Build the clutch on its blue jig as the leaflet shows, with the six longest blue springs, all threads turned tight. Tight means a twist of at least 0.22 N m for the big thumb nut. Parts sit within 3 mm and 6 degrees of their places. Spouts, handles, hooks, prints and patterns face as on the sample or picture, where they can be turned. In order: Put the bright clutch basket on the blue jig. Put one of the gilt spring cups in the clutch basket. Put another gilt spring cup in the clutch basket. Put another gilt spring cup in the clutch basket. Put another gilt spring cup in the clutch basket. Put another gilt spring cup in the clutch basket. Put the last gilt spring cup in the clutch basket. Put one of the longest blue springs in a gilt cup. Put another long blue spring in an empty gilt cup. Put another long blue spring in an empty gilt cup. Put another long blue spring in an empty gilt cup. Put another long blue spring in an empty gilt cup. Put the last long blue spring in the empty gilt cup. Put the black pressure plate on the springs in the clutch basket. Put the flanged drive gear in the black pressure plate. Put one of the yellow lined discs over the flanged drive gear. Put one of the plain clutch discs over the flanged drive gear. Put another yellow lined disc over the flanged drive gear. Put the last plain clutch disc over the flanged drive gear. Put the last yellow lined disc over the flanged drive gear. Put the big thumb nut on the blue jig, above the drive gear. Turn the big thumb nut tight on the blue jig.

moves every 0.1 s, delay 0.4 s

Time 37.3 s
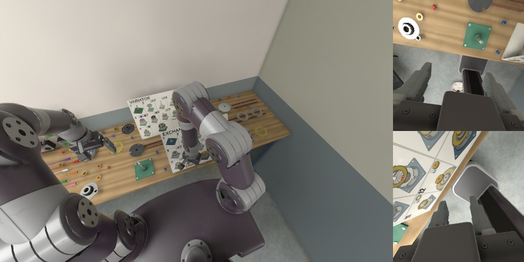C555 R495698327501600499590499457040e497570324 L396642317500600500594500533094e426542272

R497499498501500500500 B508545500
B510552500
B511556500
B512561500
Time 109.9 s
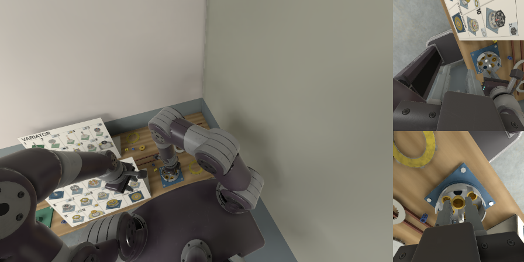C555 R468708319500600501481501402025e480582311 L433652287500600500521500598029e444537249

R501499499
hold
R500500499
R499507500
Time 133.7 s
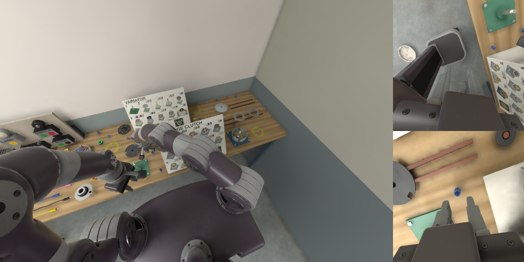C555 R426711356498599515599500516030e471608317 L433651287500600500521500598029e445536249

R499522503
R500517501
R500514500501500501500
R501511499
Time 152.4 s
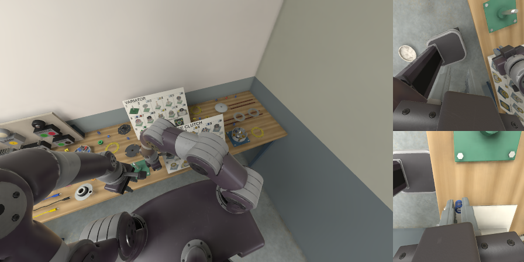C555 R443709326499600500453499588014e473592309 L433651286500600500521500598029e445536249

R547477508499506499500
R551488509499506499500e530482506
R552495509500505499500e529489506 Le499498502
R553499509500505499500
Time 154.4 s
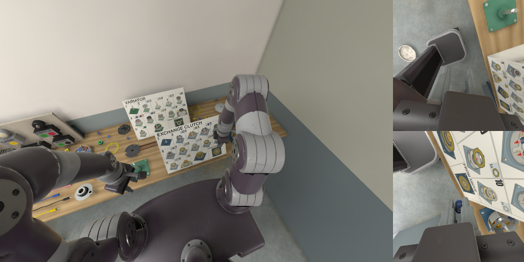C555 R540684355499600499494500600014e539563325 L433651286500600500521500598029e444535250

R543499531500506499500
R544500531500506499500
R544502530501506499500
R542509529501505499500
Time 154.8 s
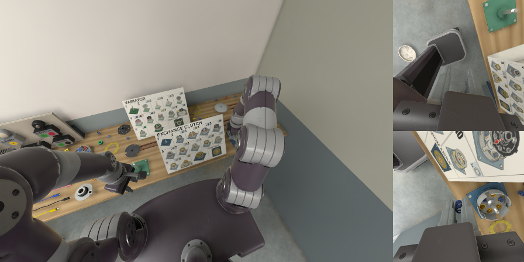C555 R557684366499600500501500600014e547566329 L433651286500600500521500598029e444535249

R539517527501505499500
R531529522501506499500
R523540516501506499500
R513541509501504499500
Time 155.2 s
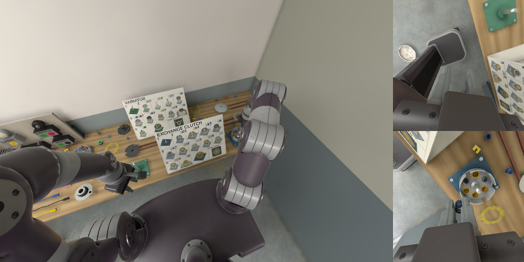C555 R575685380499600500510500599014e557574334 L433651286500600500521500598029e444535249

R505535502501502499500
R500520499
R499506499
hold
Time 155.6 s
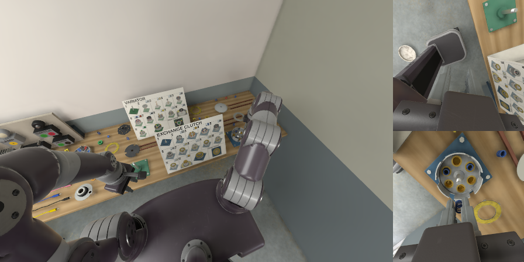C555 R587700388499600499518501598014e565592341 L433651286500600500521500598029e443535249

hold
hold
hold
R499499498
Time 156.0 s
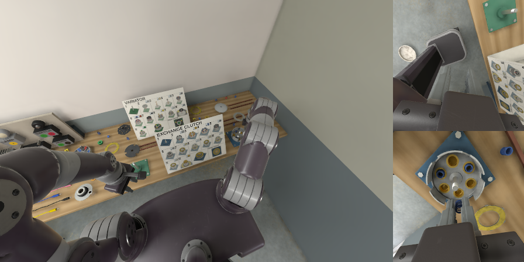C555 R588707389500600500519500598014e567601343 L433651286500600500521500598029e444535249

hold
hold
hold
R499508499
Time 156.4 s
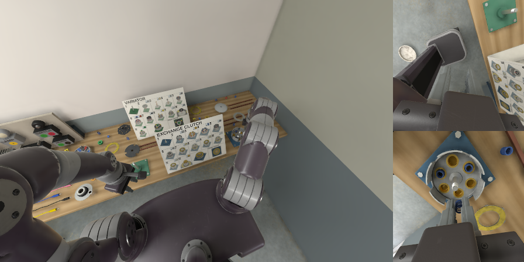C555 R588707388500600500519500598014e566601342 L433651286500600500521500598029e443535249

R498518499
R499519500
R500515500501500499500
R500507500
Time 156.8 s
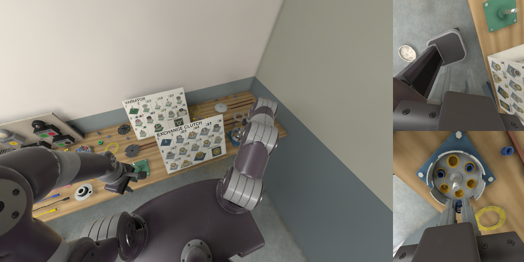C555 R588708389500600500519500598014e566601343 L433651286500600500521500598029e444535249

R499501499
hold
hold
R499499499
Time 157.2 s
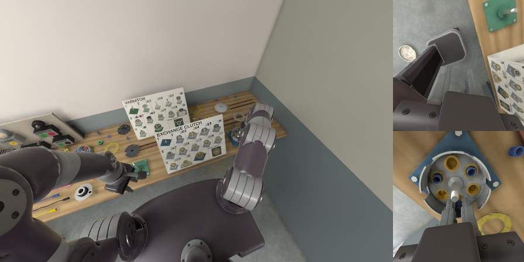C555 R588716388500600500519500598014e566609343 L433651286500600500521500598029e443535249

R499500499
R498502499
R498503499
R498503499
R499503499
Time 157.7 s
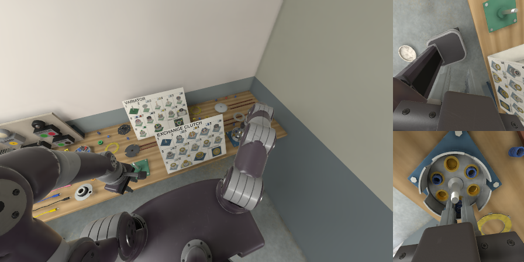C555 R587716389500600500519500598014e566609343 L433651286500600500521500598029e444535249

R500504499
R500504498
R500503498
hold
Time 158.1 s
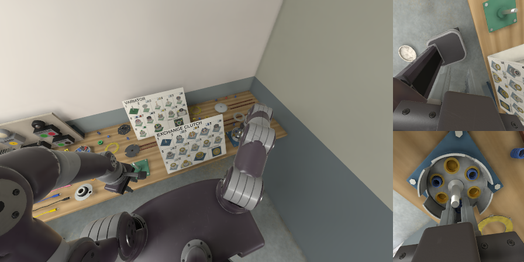C555 R587718389500600500519500598014e566610343 L433651286500600500521500598029e444535249

hold
hold
hold
R499499499500500500510
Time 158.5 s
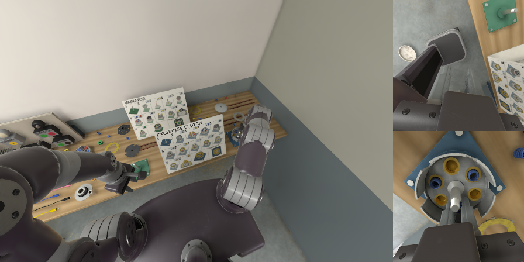C555 R587720388500600500519500598014e566612343 L433651286500600500521500598029e443535249

R499499499500500500505
R499497499
R499489499
R499481498
R499471498
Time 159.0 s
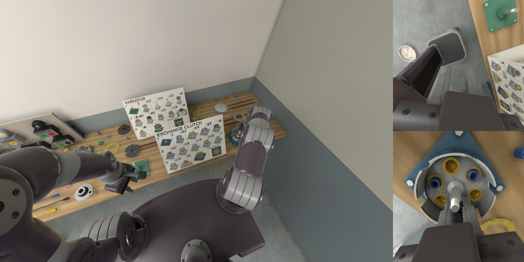C555 R587720389500600500519500598024e566612344 L433651286500600500521500598029e444535249

R498463497
R491459492499502500500
R482457487499504500511
R473461480499506500500
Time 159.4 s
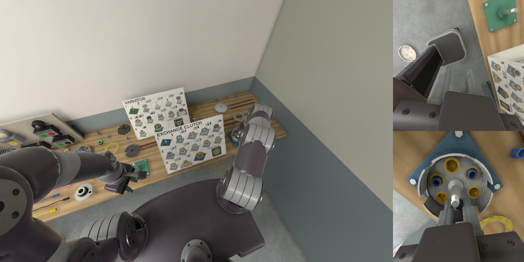C555 R587716388500600500519500598019e566608343 L433651286500600500521500598029e443535249

R466466475500506501500
R462469473500506501500
R461471474499506501500
R460471476499506501500
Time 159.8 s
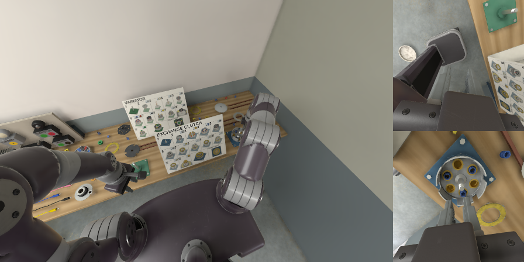C555 R582697385501600500523499597030e561586339 L433651286500600500521500598029e443535249

R460470480499506501500
R459469486499506500500
R458468491499506501500
R458467497499506501500
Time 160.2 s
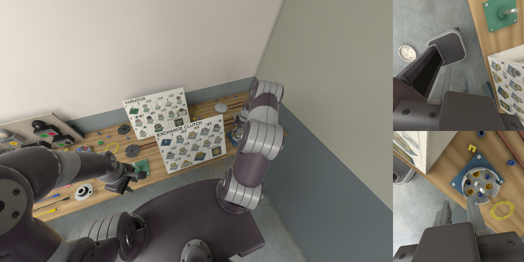C555 R566684375500600501532499595030e551569331 L433651286500600500521500598029e444535250

R459466503499506501500
R460466509499506501500
R461466512499506501500
R465470512499505501500
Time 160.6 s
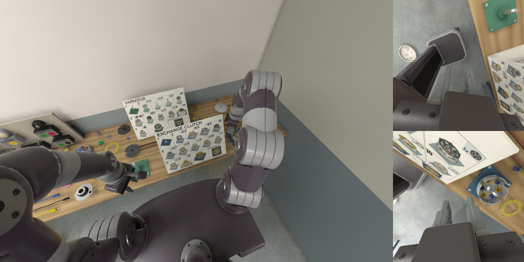C555 R551672370501600501540499592030e543559326 L433651286500600500521500598029e444535250

R472476510499504501500
R484486505
hold
hold
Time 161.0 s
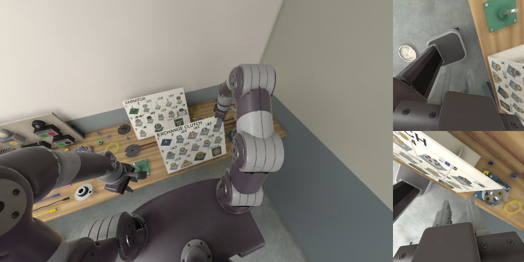C555 R533657374501600500548499588030e534553321 L433651286500600500521500598029e444535250

hold
hold
hold
B503504500
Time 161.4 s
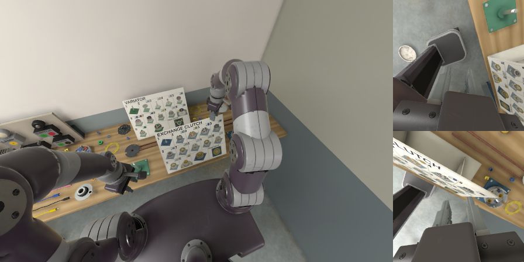C555 R526651377500600499551500586030e531551320 L433651286500600500521500598029e444535249

B508512500
B514521500
L495501500500500499500 B520529500
B525536499
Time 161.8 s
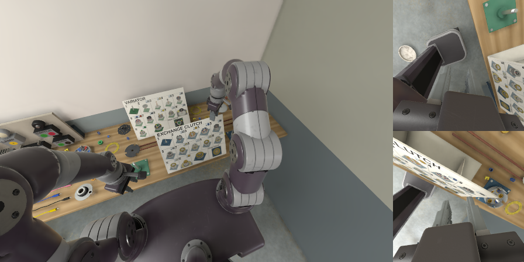C555 R525651377500600499551501586030e530551321 L433651286500600500521500598029e443535250

L496500501 B529543499
B532548500
B535551500
B537553499
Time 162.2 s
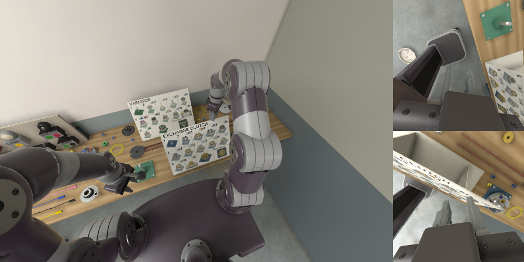C555 R525650377500600500551500586030e529551321 L433651286500600500521500598029e443535250

B537555499
B537555500
B536553500
B533549499
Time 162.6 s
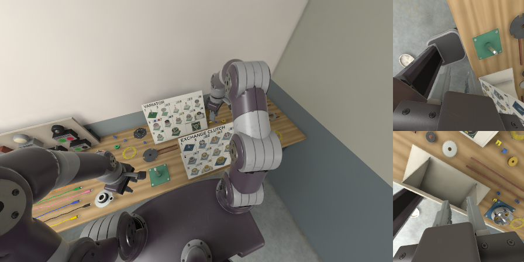C555 R526651377500600499551501586030e530551321 L433651286500600500521500598029e444535250

B531546499
B527540500
B522533500
B517524500
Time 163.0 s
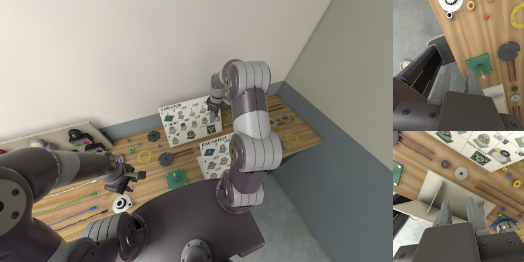C555 R526651377500600499551500586030e532551320 L434651286500600500521500598029e445535249

B512516500
B506509500
hold
hold
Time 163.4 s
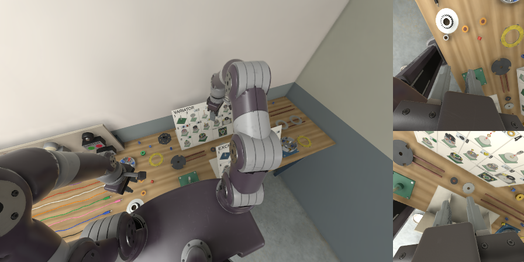C555 R527651376501600499551500586030e533551320 L434651285501600500521500598029e446535249

R501499499
L500500500
hold
hold
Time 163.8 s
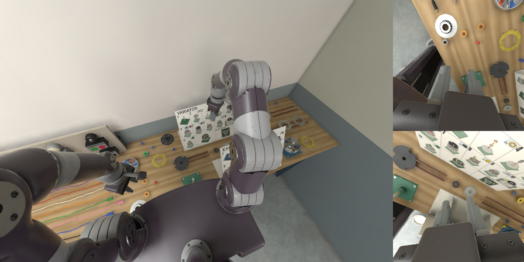C555 R526651376500600499551501586030e531551320 L434651285500600500521500598029e445535249

hold
hold
R498499498
R486499496500501500500
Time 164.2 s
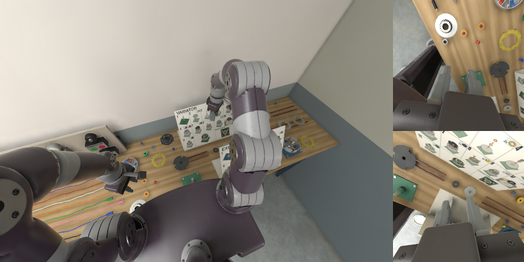C555 R526651377500600499551501586030e531551320 L433651286500600500521500598029e444535249

R472499493500503500500
R460499490500504500500
R453499489500504500500
R451499489500504500500
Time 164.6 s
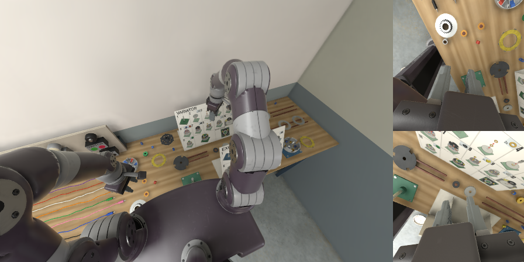C555 R524651377500600499551501586030e530551321 L433651286500600500521500598029e444535249

R452499489500504501500
R451499488500504501500
R452500489500504501500
R452503489500504501500
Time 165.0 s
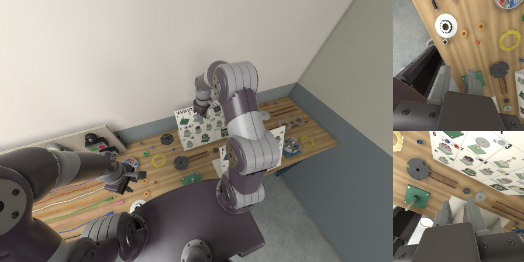C555 R506651373501600500556500583030e523551319 L433651286500600500521500598029e444535249

R452507489500505501500
R456517490500505501500
R462528492500504501500
R472538494500504501500
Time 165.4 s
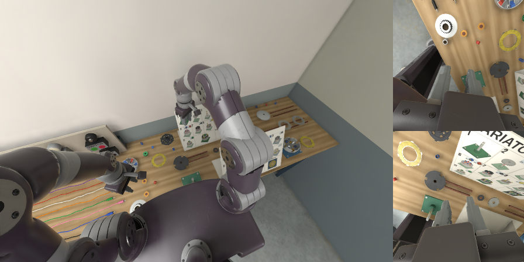C555 R485651369501600500561500579030e513553318 L433651286500600500521500598029e444535249

R484544497500504501500
R493548499501504501500
R498550500501505501500
R500549500501505501500
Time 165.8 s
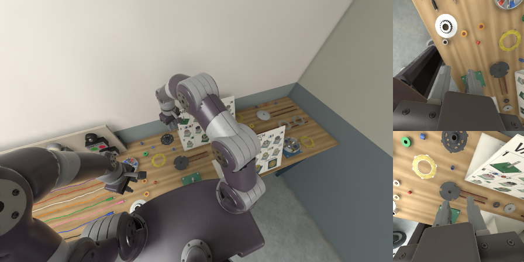C555 R467661365501600500566500575030e502560320 L433651286500600500521500598029e444535250

R501550499500504501500
R501549500501504501500
R501549501501504501500
R501543500501504501500
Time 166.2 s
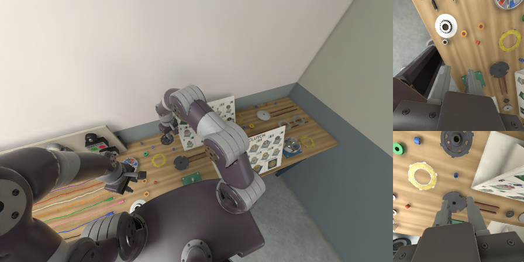C555 R463682364501600500571500570030e495573325 L433651286500600500521500598029e444535249

R501535500501503501500
R502519500
R502506500500501500500
hold
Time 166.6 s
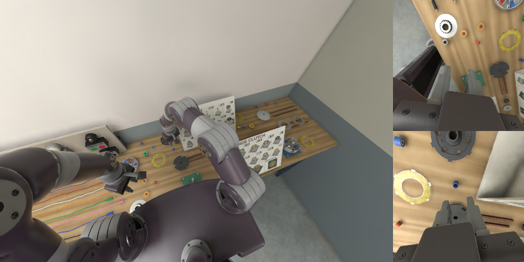C555 R463706364500600500576500565030e490592331 L433651286500600500521500598029e444535249

hold
hold
hold
hold
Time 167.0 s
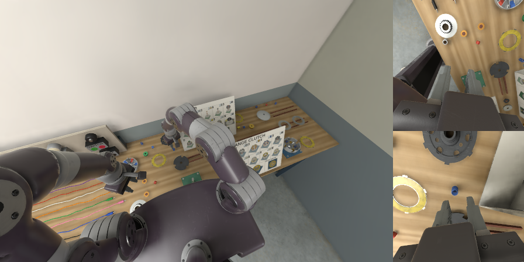C555 R464711364500600500577500564030e490597332 L433651286500600500521500598029e444535249

hold
R502499500
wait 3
R497511498
R494522497501500500500
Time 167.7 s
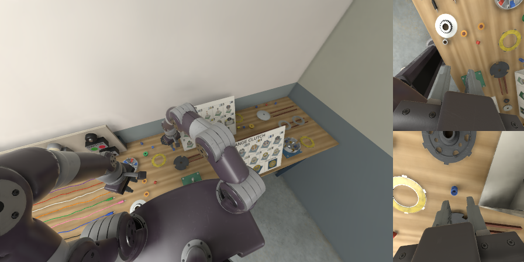C555 R464711364500600500577500564030e490597332 L433651286500600500521500598029e444535249

R494522497
R497517498
R500514499
R501511499
R500505499
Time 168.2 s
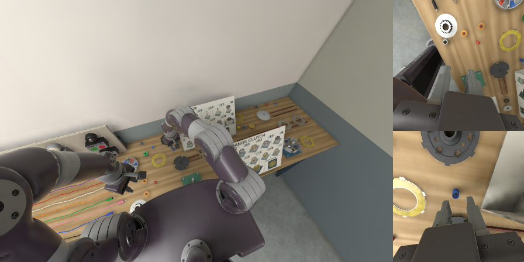C555 R463716364500600500577500564030e488601332 L433651286500600500521500598029e444535249

hold
hold
R501499499500500500476
hold
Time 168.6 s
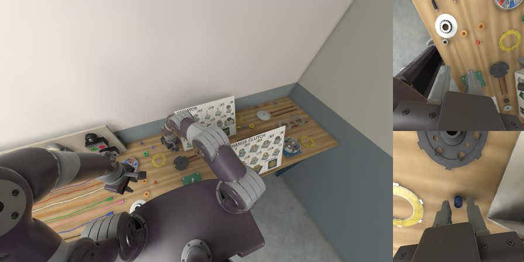C555 R462723363500600500577499564030e488608332 L434651286500600500521500598029e444535249

hold
R501499500
hold
hold
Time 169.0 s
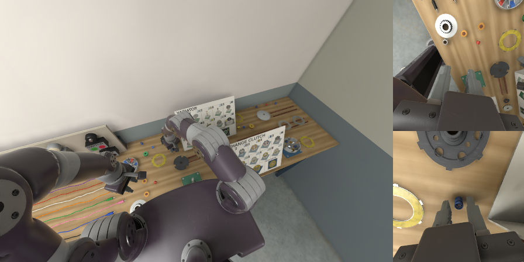C555 R462723363500600500577499564015e487608332 L434651286500600500521500598029e444535249

hold
R501492499 L496508512500504500500e493503523
R501483499 L491517526500509500500e486508544
R500475500 L488524535500512500500e483515553
R501471499 L487527540501513500500e483521552
R501468499 L486528541501514500500e484525549
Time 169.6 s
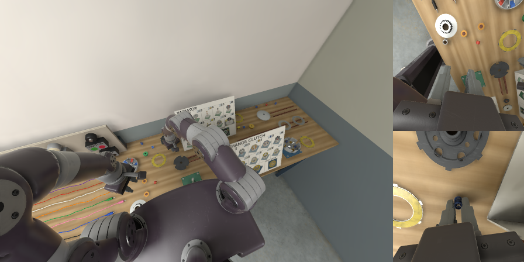C555 R462723364500600500577499564014e487608332 L433652287500600500522500598029e444535249

R501469498 L485527541501514500500e485528545
R501481498499500500500 L485527542501514501500e486529541
R501493499 L485528543501514501500e488530539
L486528543501514500500e487532537
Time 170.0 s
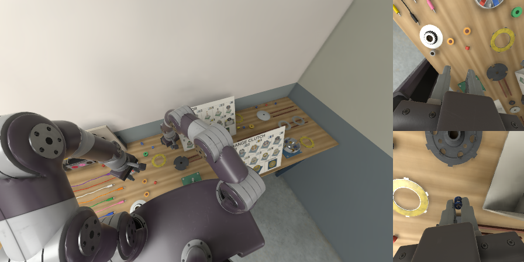C555 R462711363500600501577499564014e489596330 L427665305501600499542500591029e436545276

L485528543502514500500
L485529543503514501500
L485528543505514502500
L485527543505514503500
